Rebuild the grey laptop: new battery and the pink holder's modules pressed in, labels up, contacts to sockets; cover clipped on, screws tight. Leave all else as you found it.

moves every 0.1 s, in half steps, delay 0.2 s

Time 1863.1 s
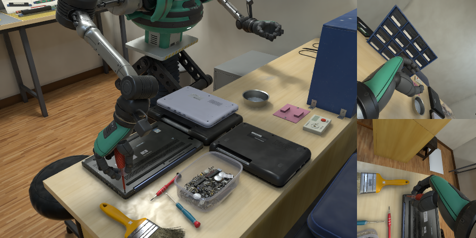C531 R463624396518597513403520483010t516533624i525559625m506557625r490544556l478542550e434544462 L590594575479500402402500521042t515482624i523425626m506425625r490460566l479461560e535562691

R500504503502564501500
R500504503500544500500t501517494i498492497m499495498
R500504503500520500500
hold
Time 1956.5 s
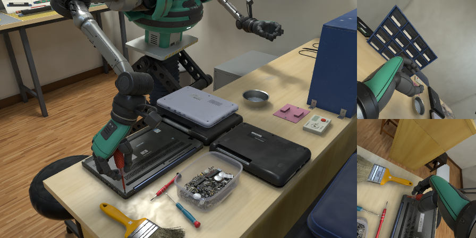C531 R462624396513598517415520451010t515533624i523558625m505556624r490544556l478542550e432536463 L590595575479500402402500521042t515482624i523425626m506425625r490460566l479461560e535562691

R500508500501506498500
hold
hold
R502506501500512500500
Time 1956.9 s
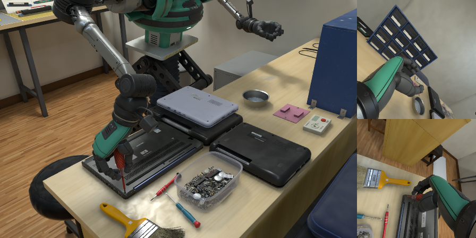C531 R462624396515598516410520462010t515533624i523558625m505556624r490544556l478542550e433539463 L590595575479500402402500521042t515482624i523425626m506425625r490460566l479461560e535562691

R502506501500524500500
R502508501500528500500
R502508501502526501500
R500508500502516501500
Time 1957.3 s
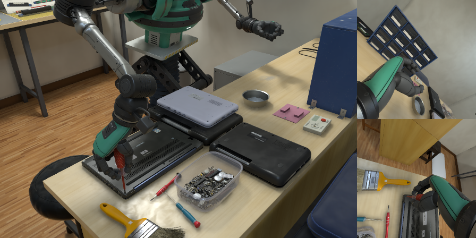C531 R462624396517598514407520470010t515533624i523558625m505556624r490544556l478542550e433541462 L590595575479500402402500521042t515482624i523425626m506425625r490460566l479461560e535562691

R501508498501506498500
hold
hold
R500508500500512500500
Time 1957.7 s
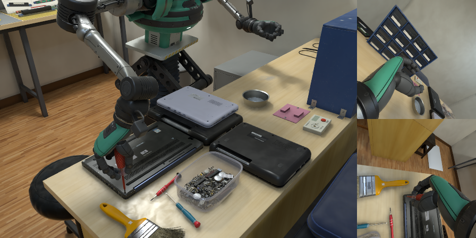C531 R463624396518598512404520482010t515533624i523558625m505556624r490544556l478542550e433545462 L590595575479500402402500521042t515482624i523425626m506425625r490460566l479461560e535562691

R500508500500522500500
R502508501500528500500
R500508500502526501500t500521493m500493497
R500508500503518500500
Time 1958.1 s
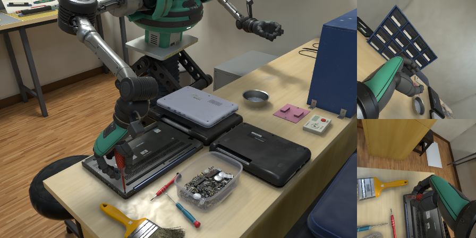C531 R463624396519598511403520490010t515533624i523558625m505556624r490544556l478542550e434546462 L590595575479500402402500521042t515482624i523425626m506425625r490460566l479461560e535562691

hold
hold
R499508502500510500500
R500508503500522500500
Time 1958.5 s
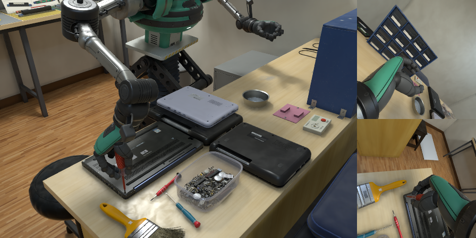C531 R463624396521597509402521503010t515532624i523558625m505556625r490544556l478542550e435550461 L590595575479500402402500521042t515482624i523425626m506425625r490460566l479461560e535562691

R500508503500528500500
R500508500500528500500
hold
R500508500503506500500
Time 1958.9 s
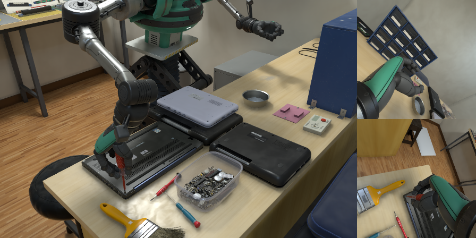C531 R463624396522597505403521515010t515532624i523558625m505556625r490544556l478542550e435552461 L590595575479500402402500521042t515482624i523425626m506425625r490460566l479461560e535562691

hold
hold
R500506503500512500500
R500506503500522500500
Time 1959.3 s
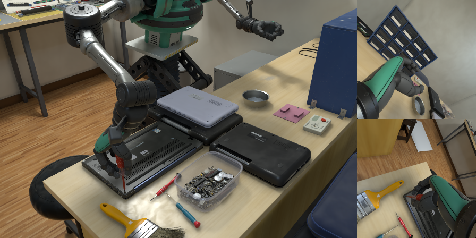C531 R463624396522597504405521523010t515532624i523558625m505556625r490544556l478542550e436554461 L590595575479500402402500521042t515482624i523425626m506425625r490460566l479461560e535562691

R500506503500528500500
R499506502502526501500
R500506500502518501500
hold
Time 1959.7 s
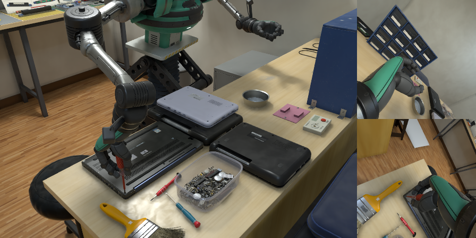C531 R463624396523597500409521535010t515532624i523558625m505556625r490544556l478542550e437556461 L590595575479500402402500521042t515482624i523425626m506425625r490460566l479461560e535562691

hold
R499508502500510500500
R500508503501522498500
R502508501501528498500
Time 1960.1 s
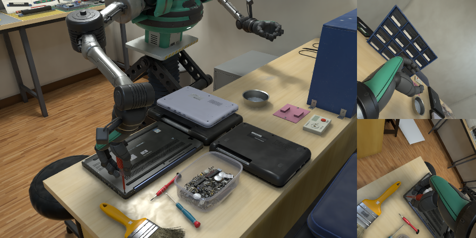C531 R463624396522598499412520542010t515532624i523558625m505556625r490544556l478542550e438558460 L590595575479500402402500521042t515482624i523425626m506425625r490460566l479461560e535562691

R502508501502528501500
R502508501502518501500
hold
hold
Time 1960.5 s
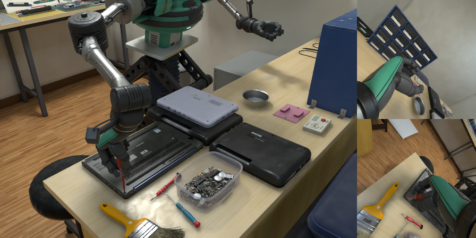C531 R463624396522597495421521557010t515532624i523558625m505556625r490544556l478542550e440559460 L590595575479500402402500521042t515482624i523425626m506425625r490460566l479461560e535562691

R500508500501510498500
R502508501501522498500t502521492i499491497
R502508501502528501500
R502508501502528501500
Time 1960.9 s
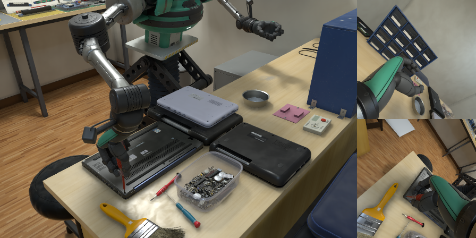C531 R463625396522597494424521562010t515532624i523558625m505556625r490544556l478542550e440560460 L590595575479500402402500521042t515482624i523425626m506425625r490460566l479461560e535562691

hold
R500506500501506498500
hold
hold
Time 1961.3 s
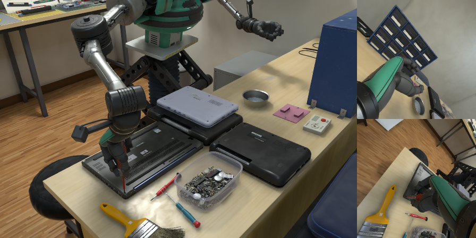C531 R463625396520598490436521574009t515532624i524558625m505556625r490544556l478542550e441561460 L590595575479500402402500521042t515482624i523425626m506425625r490460566l479461560e535562691

R503508500502512501500
R503508500502524501500
R503508500500528500500
R503508500500526500500
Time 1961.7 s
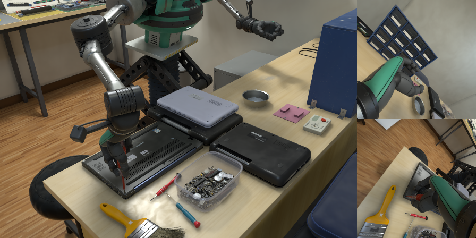C531 R463625396520597490439520576009t515533624i524558625m505556625r490544556l478542550e442562460 L590594575479500402402500521042t515482624i523425626m506425625r490460566l479461560e535562691

R503508500500516500500
R501508498501506498500
R500508500
hold
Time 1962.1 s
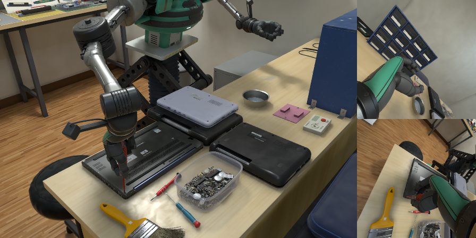C531 R463625396517598486453520586009t515533624i524558625m505556625r490544556l478542550e443563459 L590595575479500402402500521042t515482624i523425626m506425625r490460566l479461560e535562691

hold
R501508498500512500500
R503508500500524500500
R503508500501528498500
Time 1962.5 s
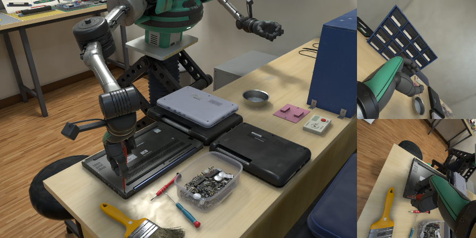C531 R463625396517597486453521586009t515533624i524558625m505556625r490544556l478542550e443563459 L590595575479500402402500521042t515482624i523425626m506425625r490460566l479461560e535562691

R501508498501526498500
R501508498503516500500
R501508498502506501500
hold
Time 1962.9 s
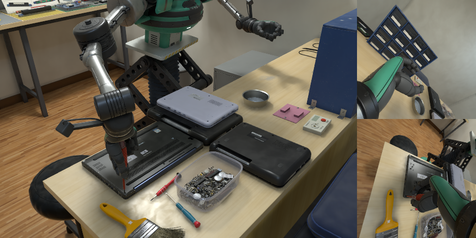C531 R463625396515597483470521593009t515533624i524558625m505556625r490544556l478542550e443563459 L590595575479500402402500521042t515482624i523425626m506425625r490460566l479461560e535562691

Rt502521493i497490496m500494497
R500506500
R500500500t502519493
R500494500t502519494i498491497m500495498
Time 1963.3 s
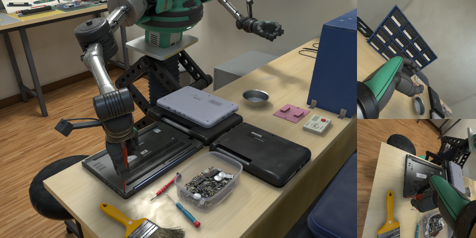C531 R464625396514598483472520594009t515533624i524558625m505556625r490544556l478542550e444564459 L590595575479500402402500521042t515482624i523425626m506425625r490460566l479461560e535562691

R500486500
R500482500t501518494i499491497
hold
hold
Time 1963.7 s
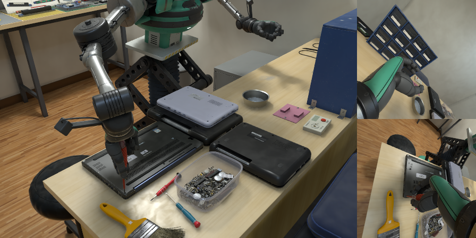C531 R463624396514598484472520594010t516533624i523559625m505556625r490544556l478542550e444563459 L590594574478500402402500522042t515482624i523425626m506425625r490460566l479461560e535562691

hold
R500500500498458499500
R499498502498414499500
R499498502499394502500t501517495
